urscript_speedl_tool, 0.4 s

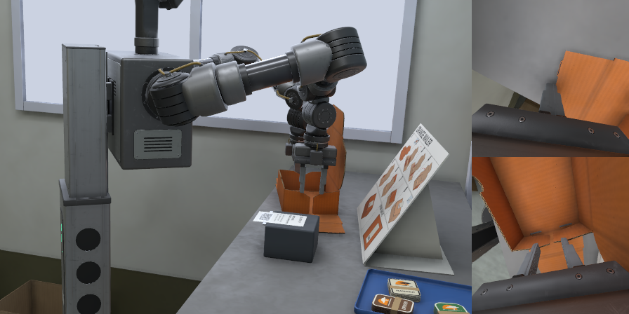R 227 423 1541, -2 100 0, 100 2 -5, 42. L 229 487 1936, 0 99 12, 0 12 -99, 0. Base. Camera 500, 1 22 98, 100 -4 0

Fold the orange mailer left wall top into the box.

speedl(in_tool([0.000, 0.000, 0.000, 0.00, 0.00, 0.00]), a=5) # right
rq_move(152) # right
speedl(in_tool([0.000, -0.003, -0.025, 0.00, 0.00, 0.00]), a=5) # left
rq_move(255) # left
set_base([0.000, 0.000, 0.000])
